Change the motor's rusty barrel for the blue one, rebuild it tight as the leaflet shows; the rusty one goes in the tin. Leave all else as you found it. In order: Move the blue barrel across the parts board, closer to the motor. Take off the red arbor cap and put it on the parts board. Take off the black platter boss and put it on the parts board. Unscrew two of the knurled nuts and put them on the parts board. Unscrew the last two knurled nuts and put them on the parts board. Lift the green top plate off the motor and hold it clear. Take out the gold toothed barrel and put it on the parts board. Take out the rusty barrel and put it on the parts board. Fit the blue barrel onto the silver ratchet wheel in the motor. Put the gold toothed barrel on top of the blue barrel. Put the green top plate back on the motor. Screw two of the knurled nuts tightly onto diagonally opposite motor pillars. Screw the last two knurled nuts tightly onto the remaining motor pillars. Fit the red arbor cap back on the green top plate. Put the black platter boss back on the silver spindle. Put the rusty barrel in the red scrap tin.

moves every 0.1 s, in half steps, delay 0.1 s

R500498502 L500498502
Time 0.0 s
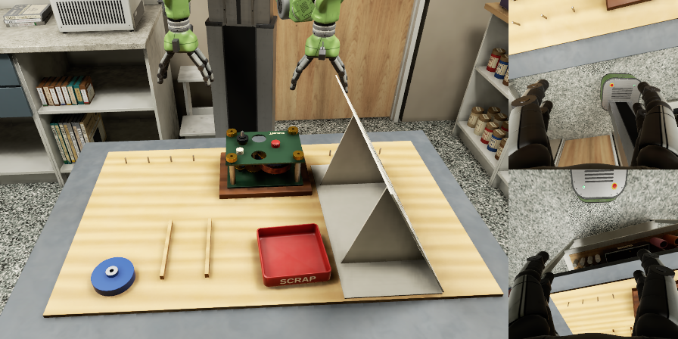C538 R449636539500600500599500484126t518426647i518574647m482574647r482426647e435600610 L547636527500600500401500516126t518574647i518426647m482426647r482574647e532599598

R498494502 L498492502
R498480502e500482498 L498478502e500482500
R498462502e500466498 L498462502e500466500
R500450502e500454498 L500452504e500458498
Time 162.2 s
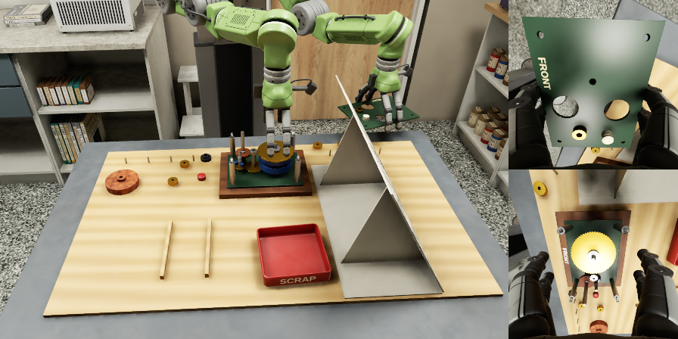C538 R514640467500600500505500400126t518426646i518574647m482574647r482426647e469580530 L591657519500600500538500408126t519574645i518424644m482424644r482573645e543605579

R484472503500496500500t500511500i500492500m500491500r500508500 Li501564503m501570501r501443503
R469452504500490500500t500512500i500489500m500489500r500511500 Li501564503m501570501r501443503
R437462506500476500500t500510500i500490499m500490499r500510499 Li501564503m501570501r501443503
R406486510500464500500t500507500i500490499m500490499r500510499e450522523 L491492501i501564503m501570501r501443503
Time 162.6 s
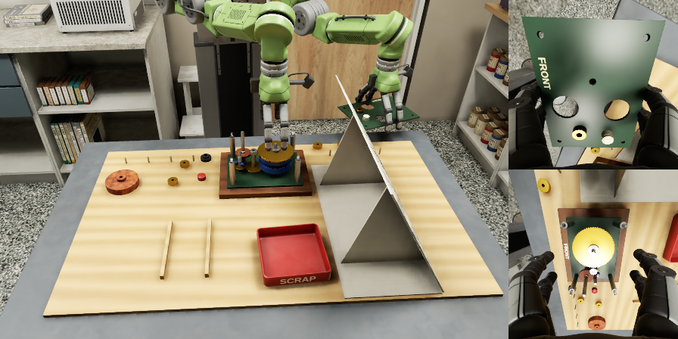C538 R511634467500600500509500400114t518436647i518566647m482566647r482434647e467578531 L591657519500600500538500408126t519574645i518424644m482424644r482573645e543605579

R388500512500460500500t500505500i500490500m500490500r500511500e444532527 L465492492504508499500i501564503m501570501r501443503
R384504513502458501500t500504500i500489500m500488500r500512500e446532528 L436490482510518501500i502564503m501570501r501443503
R386504512502458501500t500505500i500488500m500488500r500512500 L420490475512524502500i502564503m502570501r501443503
R389506510501456503500t500506500i500489500m500489500r500512500 L414490473512524502500i502564503m502570501r501443503
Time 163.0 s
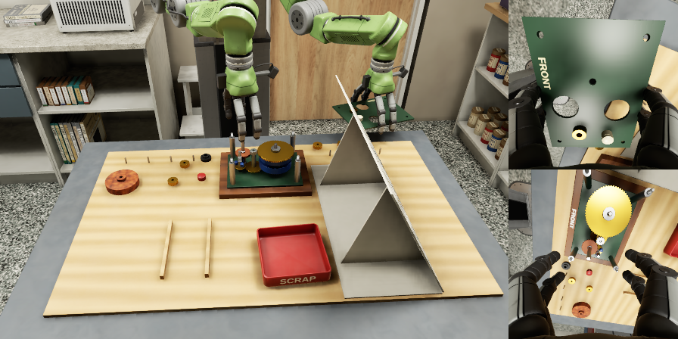C538 R490633469500600499536499407094t518444647i518554647m482553647r482447647e456584537 L585657517500600503533503406126t519574645i518424644m482424644r482573645e542604579

R392512512501456503500t500508500i500488500m500488500r500512500 L414488475509522503500i502564503m502570501r501443503
R397526511502458501500t500508500i500488500m500488500r500512500 L415482475506518502500i502564503m502570501r501443503
R409550511502466501500t500508500i500488500m500488500r500512500 L415480475503516503500i502564503m502570501r501443503
R424572512499474502500t500509500i500488500m500488500r500512500 L415476477503514503500i502564503m502570501r501443503
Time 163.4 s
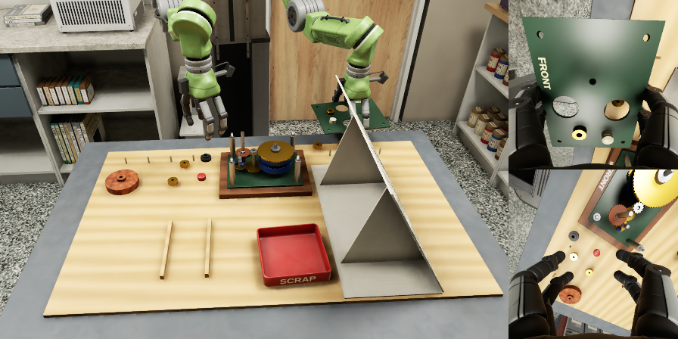C538 R468636470501600500563500423071t518453647i518540647m482539647r482461647e446590543 L567656511500599511517510402126t519574645i518424644m482424644r482573645e539602577

R435582510499478502500t500509500i500494500m500495500r500505500 L415472477501512503500i502564503m502570501r501443503
R445578506499480502500t500512500i500495500m500495500r500505500 L419468478499508502500i502564503m502570501r501443503
R458564507499482502500t500512500i500496500m500496500r500504500 L420462479497506503500i502564503m502570501r501443503
R468548508500486500500t500504499i500493498m500493498r500507498e490532509 L420460479495506502500i502564503m502570501r501443503
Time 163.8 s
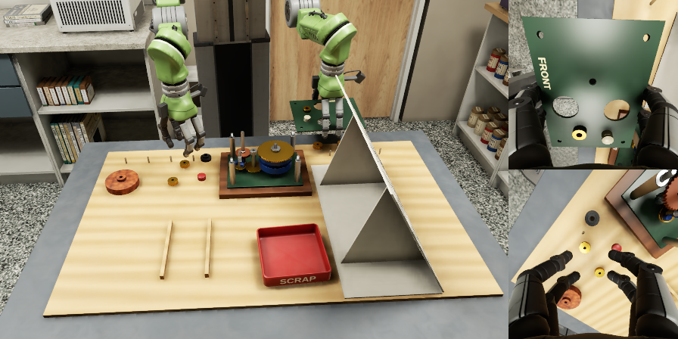C538 R454652472500600500576500435050t518464647i518530647m482530647r482470647e441600547 L549651506500599512509512401126t519574645i518424644m482424644r482573645e536598575

R483524507t500516495i500473491m500473491r500526491 L422460475496506501500i502564503m502570501r501443503
Rt500503500i500499500m500499500r500500501 L425462466495504502500i502564503m502570501r501443503
R499498502t500513497i500486496m500486496r500514496 L433462454491502501500i502564503m502570501r501443503
Rt500496502i500513504m500513504r500487504 L438468445489500501500i502564503m502570501r501443503
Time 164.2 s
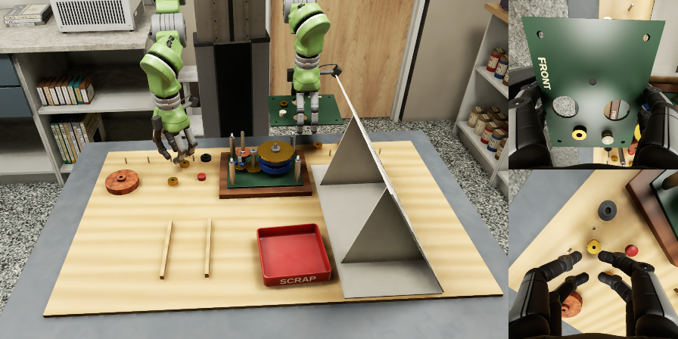C538 R449659473500600500580500440019t518478644i518513643m482513643r482487643e440604549 L532644500500600508504508400126t519574645i518424644m482424644r482573645e534594571

L439474439489500501500i502564503m502570501r501443503
L442474436491500501500i502564503m502570501r501443503
L445482432493500502500i502564503m502570501r501443503
L450488430i502564503m502570501r501443503
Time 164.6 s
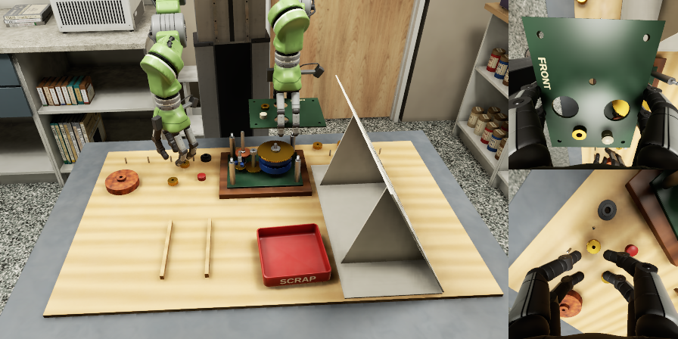C538 R449659473500600500580500440033t518475646i518524646m482524646r482476646e440604549 L519639487500600502505502400126t519574645i518424644m482424644r482573645e530591561

L454492429i502564503m502570501r501443503
L458494433i502564503m502570501r501443503
L466496446i502564503m502570501r501443503
L476494460i502564503m502570501r501443503
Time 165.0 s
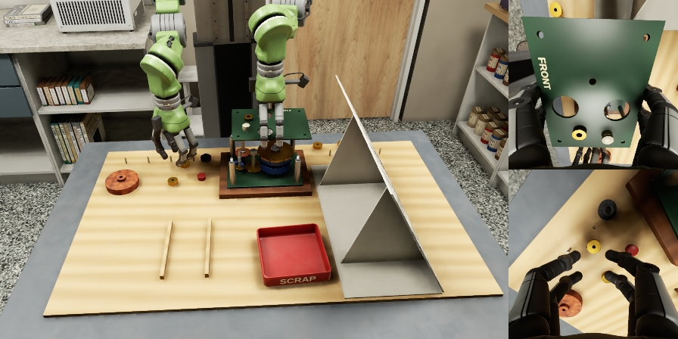C538 R449659473500600500580500440036t518474646i518526646m482525646r482474647e440604549 L509639472500600502504502400126t519574645i518424644m482424644r482573645e525588546

L488492479i502564503m502570501r501443503
Li502564503m502570501r501443503
Li502564503m502570501r501443503
Li502564503m502570501r501443503
